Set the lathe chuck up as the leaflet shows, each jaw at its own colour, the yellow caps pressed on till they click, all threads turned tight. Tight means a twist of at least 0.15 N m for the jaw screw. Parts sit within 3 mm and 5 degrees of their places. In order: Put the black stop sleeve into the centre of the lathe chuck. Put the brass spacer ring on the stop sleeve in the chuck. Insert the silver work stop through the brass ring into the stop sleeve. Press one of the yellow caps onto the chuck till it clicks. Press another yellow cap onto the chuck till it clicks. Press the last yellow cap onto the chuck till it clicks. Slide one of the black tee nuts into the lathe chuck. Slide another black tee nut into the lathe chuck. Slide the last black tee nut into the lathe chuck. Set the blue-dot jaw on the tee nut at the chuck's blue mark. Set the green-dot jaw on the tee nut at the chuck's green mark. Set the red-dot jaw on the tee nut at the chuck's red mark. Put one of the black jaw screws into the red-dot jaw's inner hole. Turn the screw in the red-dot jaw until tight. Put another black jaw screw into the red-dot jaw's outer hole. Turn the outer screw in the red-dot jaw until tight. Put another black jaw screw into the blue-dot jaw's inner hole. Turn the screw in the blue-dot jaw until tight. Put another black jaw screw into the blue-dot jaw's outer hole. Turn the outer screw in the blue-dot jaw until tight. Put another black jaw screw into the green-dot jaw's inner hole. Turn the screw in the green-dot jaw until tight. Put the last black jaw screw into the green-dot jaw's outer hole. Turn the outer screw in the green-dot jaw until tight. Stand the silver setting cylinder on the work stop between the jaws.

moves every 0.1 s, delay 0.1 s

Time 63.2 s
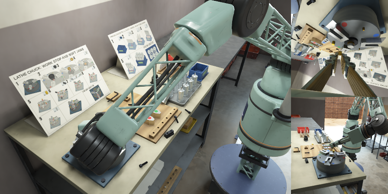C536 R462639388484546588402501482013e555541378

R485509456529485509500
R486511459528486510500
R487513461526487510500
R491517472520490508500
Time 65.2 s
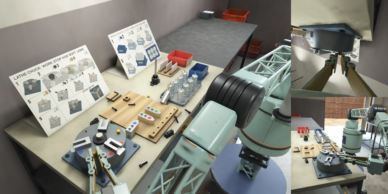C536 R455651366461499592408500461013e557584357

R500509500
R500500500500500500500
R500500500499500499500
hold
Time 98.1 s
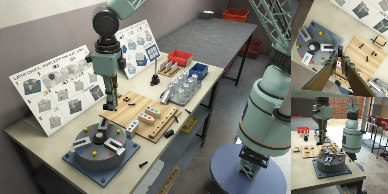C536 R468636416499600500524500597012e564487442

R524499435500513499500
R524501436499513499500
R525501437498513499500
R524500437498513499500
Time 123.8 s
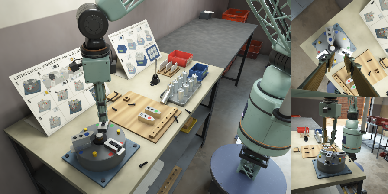C536 R464630406498600499489501599042e564489437

R549499546501519498500
R549499545501520497500
R548500546501520497500
R547506546501520497500
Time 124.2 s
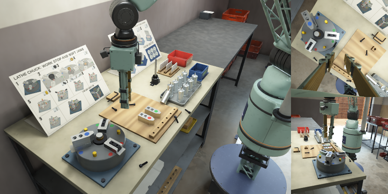C536 R484631425498600499518502598042e578475448

R547512544501520497500
R543526541501520497500
R538536537502519497500
R530541530502516498500
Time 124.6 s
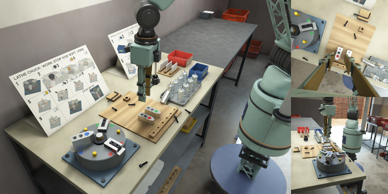C536 R502640442499600499545502589042e584470456

R523538522502513498500
R513531512501508499500
R505523505
R501511501
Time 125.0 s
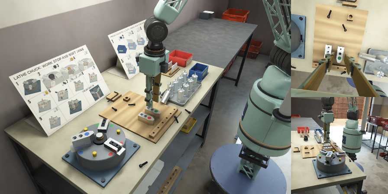C536 R509653449499600499556501583042e578473458

hold
hold
hold
hold
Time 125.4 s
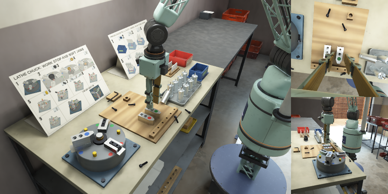C536 R509654449500600500556500583042e578474458

R500508500
R500515500
R500519500
R500515500
R500513501
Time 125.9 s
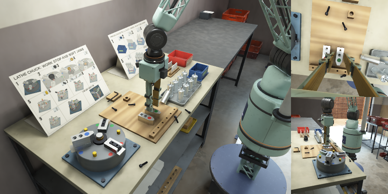C536 R509660448500600500556500583042e573477457

R500512501
R500506500
R500502500500500500475
hold
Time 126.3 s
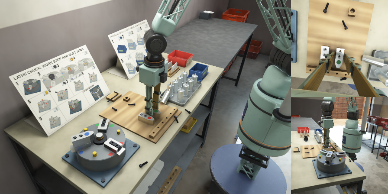C536 R509664449500600500556500583042e571479457

hold
hold
hold
hold
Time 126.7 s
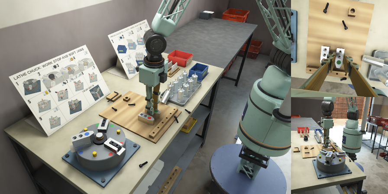C536 R509664449500600500556500583030e571479457

R501498500
R500488499
R498474498500502500500
R491458492500508500500
R481448486500515500500
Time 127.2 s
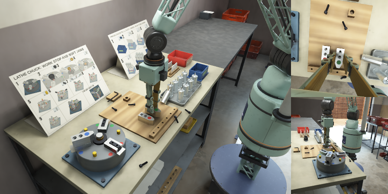C536 R508657448500600500558500581030e577475457

R471446478500521500500
R464452472500525500500
R457466465500527500500
R451479461500527501500
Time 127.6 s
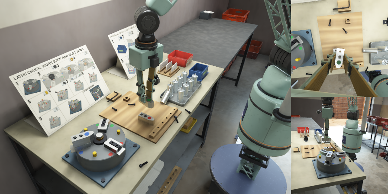C536 R496637439501600501581499559030e580473453

R447491458500526501500
R446497457499526502500
R446500457499525503500
R447501458499524503500
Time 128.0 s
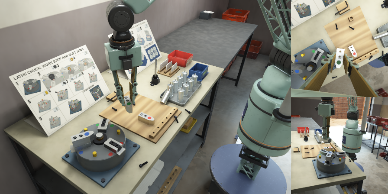C536 R475633421503600502597497524030e566485443

R453503463499522503500
R461507470498518503500
R477512481498511503500
R490514492
